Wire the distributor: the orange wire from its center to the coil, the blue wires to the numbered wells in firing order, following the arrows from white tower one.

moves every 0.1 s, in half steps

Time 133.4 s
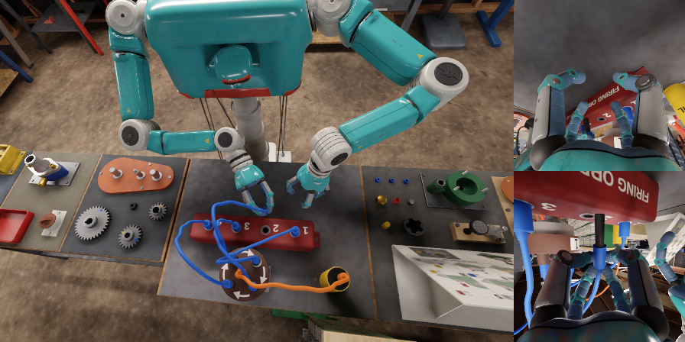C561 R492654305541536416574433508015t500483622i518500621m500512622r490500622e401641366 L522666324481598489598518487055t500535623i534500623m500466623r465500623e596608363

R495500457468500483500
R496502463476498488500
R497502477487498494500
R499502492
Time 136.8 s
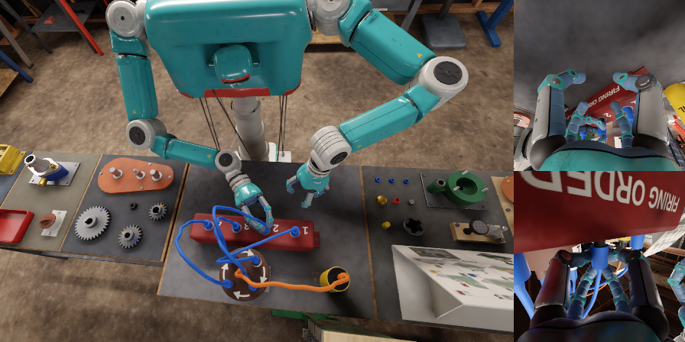C561 R492662298548517414568430524017t500481623i520500622m500512622r490500622e400648372 L522666324481598489598518487055t500535623i534500623m500466623r465500623e596608363

R499522504494512497500
R499522506494512497500
hold
hold
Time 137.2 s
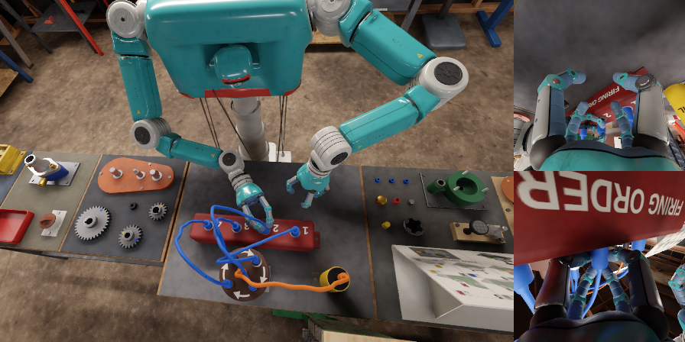C561 R491663298543513411568430523017t500481623i520500622m500512622r490500622e403652376 L522666324481598489598518487055t500535623i534500623m500466623r465500623e596608363

R500518498510490502500
R501524496514484504500
R500522500504496501500
R502518502495514495500
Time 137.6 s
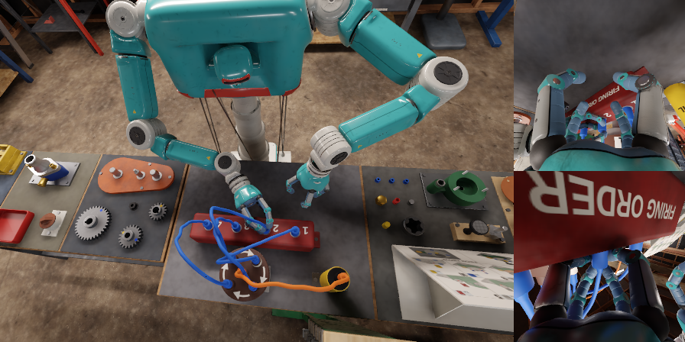C561 R491664297548516414567430524017t500481623i520500622m500512622r490500622e401650374 L522666324481598489598518487055t500535623i534500623m500466623r465500623e596607363

R503520507491522493500
R501520506489518490500
R499520504497496491500
R498520500507476495500e465490489
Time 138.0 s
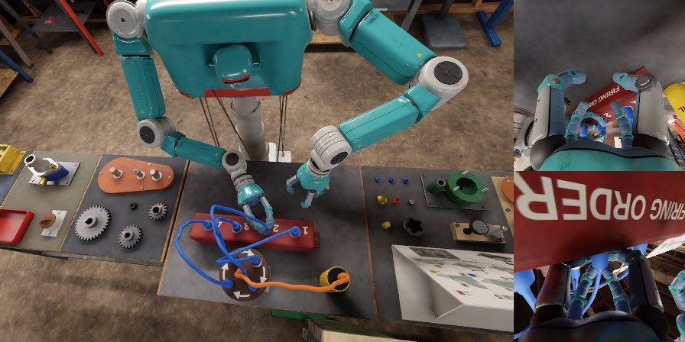C561 R491664298542511410568431524017t500481623i520500622m500512622r490500622e404653377 L522666324481598489598518487055t500535623i534500623m500466623r465500623e596608363

R498520500507488495500e481492491
R500518500505508495500
R502518502
hold
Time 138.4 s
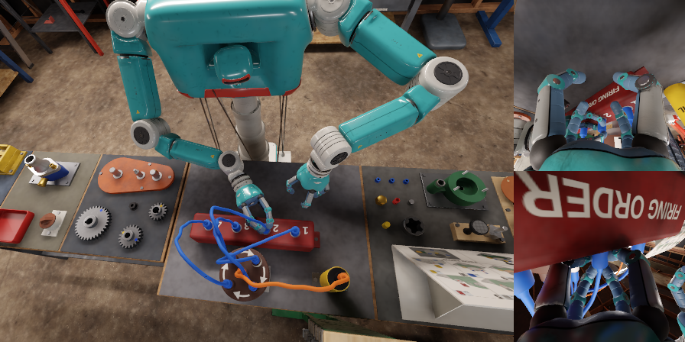C561 R491664298544514411568431523017t500481623i520500622m500512622r490500622e402651375 L522666324481598489598518487055t500535623i534500623m500466623r465500623e596608363

hold
R503520496518512503500
R505520493535518511500
R504520490534496513500
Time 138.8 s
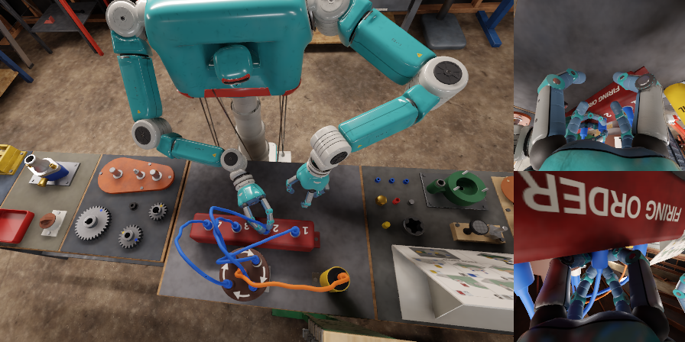C561 R492665297538526411572432511016t500481623i520500622m500511622r490500622e405649373 L522666324481598489598518487055t500535623i534500623m500466623r465500623e596608363

R504520490525474508500
R503520494510490502500
R502518498498514498500
R504518499500512500500
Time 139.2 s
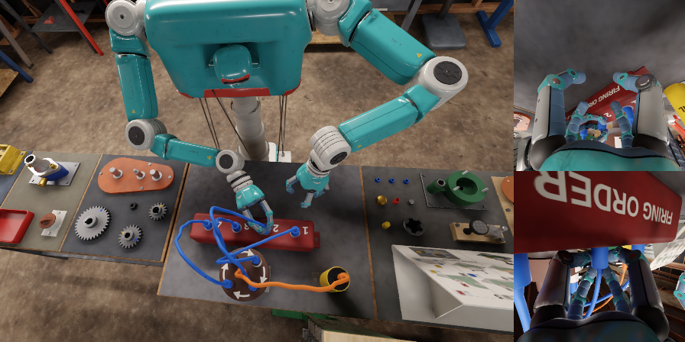C561 R492665297541533415573433509015t500481623i520500621m500509621r492500621e403646370 L522666324481598489598518487055t500535623i534500623m500466623r465500623e596608363

R502518498506500501500
hold
hold
hold
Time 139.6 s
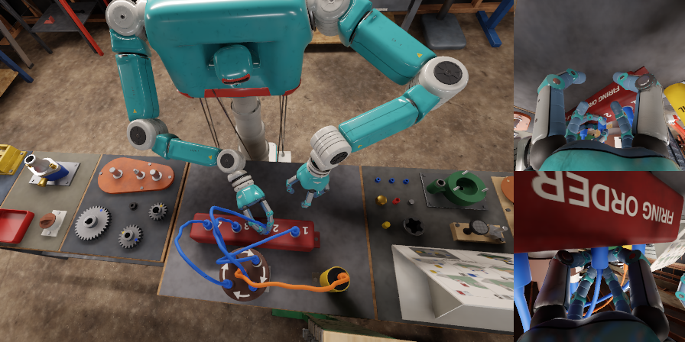C561 R492665297541534415574433509015t500481623i520500621m500509621r492500621e403646370 L522666324481598489598518487055t500535623i534500623m500466623r465500623e596607363

R502506500
R500496502
hold
R502496502
hold
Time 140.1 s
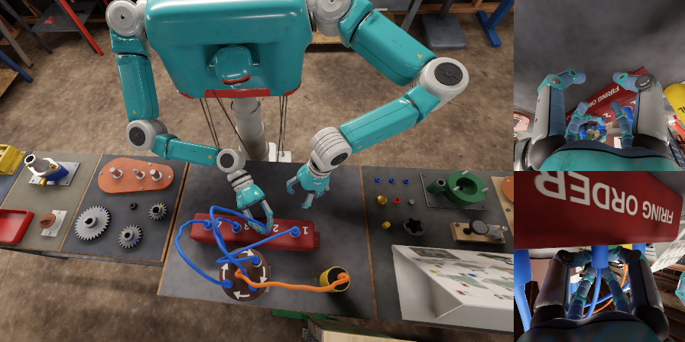C561 R492665297541536416574433508014t500481623i520500622m500509621r492500621e403646370 L522666324481598489598518487055t500535623i534500623m500466623r465500623e596608363

hold
Rr526500480 L506496503t500502500i502500500m500497500r498500500
R502498502t500516492i477500489m500482488r518500488 L513496508497498504500
R502496500t500505497i491500497m500499497r500500497 L530492517493496509500i502500500
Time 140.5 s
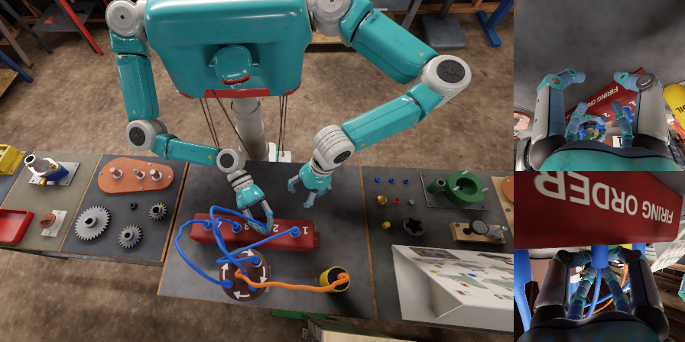C561 R492665297541535416574433508015t500481623i521500622m500509621r492500621e403646370 L524665325479597488597519488059t500536623i536500623m500464623r464500623e597607365

R502496502t500497500i501500501m500512502r487500502 L547490523488496514500
R496494514t500497500i502500501m500514502r485500502 L559488527483494516500
R488492528502500500500t500497500i502500501m500515502r485500502 L562486528483494518500
R471488556511500506500i501500501m500507501r493500501 L560486530483494518500
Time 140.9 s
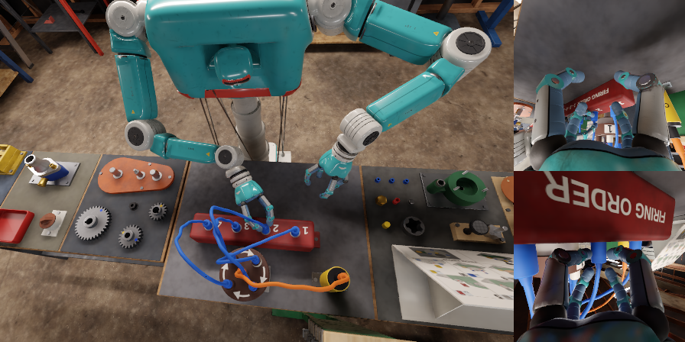C561 R490664301541537417574433507033t500477623i523500623m500523623r478500623e401646371 L536663330468592476595530489060t500536623i536500623m500463623r464500623e610602380

R453482580521500511500m500502500e445496502 L560486530485494518500
R436484589528496514500t500501500i499500500r501500500e431486500 L555488527485496516500
R420486585532494517500t500496500i504500499m500504500r495500500e421480500 L547490521488496514500
R407488581531492519500t500487500i513500499m500513500r487500500 L532492515491498509500
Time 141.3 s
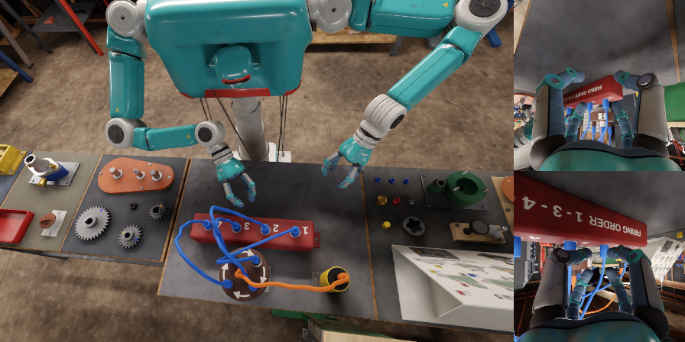C561 R475661320538558428581442496037t500475623i525500623m500525623r475500623e387644371 L547661335459585466591539489060t500536623i536500623m500463623r464500623e619592397

R401490578529490519500i513500500r487500500 L517494509495498505500
R399492576528490518500 L508496503
R402494572528490516500
R413494564524490514500
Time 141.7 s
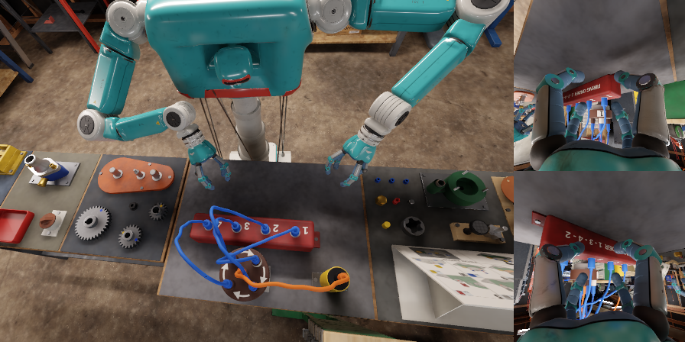C561 R454661336535575444588453492059t500464623i536500623m500536623r464500623e368638375 L548661335458583464591541488060t500536623i536500623m500463623r464500623e619589401

R427496553520492513500
R452496537515496510500 L500498502
R475496520507498505500
R489496506
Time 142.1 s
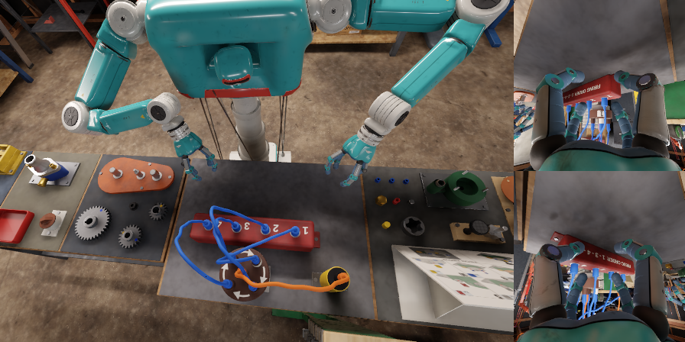C561 R445661343532582452591459492060t500464623i536500623m500536623r463500623e358633378 L548661335458584464591541489060t500536623i536500623m500463623r464500623e619589401

R496498501
hold
hold
hold
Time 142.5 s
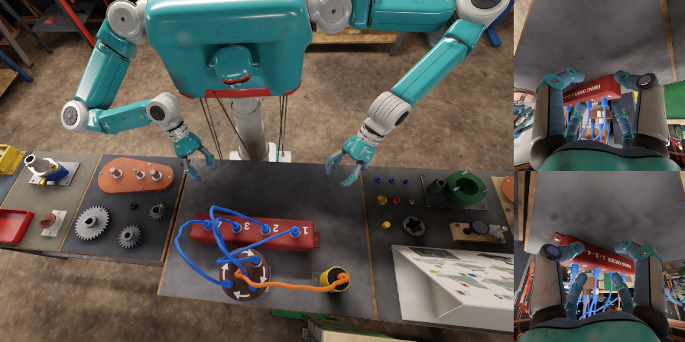C561 R445661343532582452591459491060t500464623i536500623m500536623r463500623e358633378 L548661336458584464591541489060t500536623i536500623m500463623r464500623e619589401

hold
hold
hold
hold
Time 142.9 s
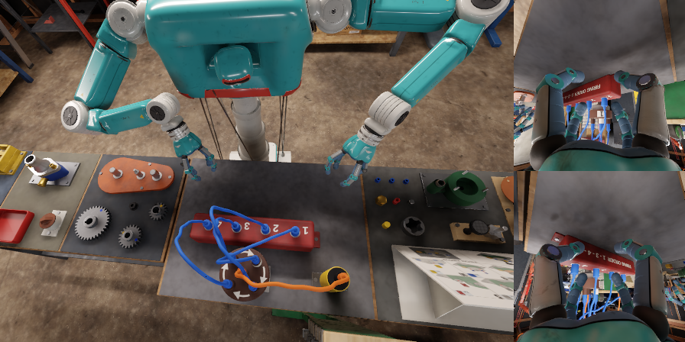C561 R445661343532582452591459491060t500464623i536500623m500536623r463500623e358633378 L548661335458584464591541489060t500536623i536500623m500463623r464500623e619589401

done
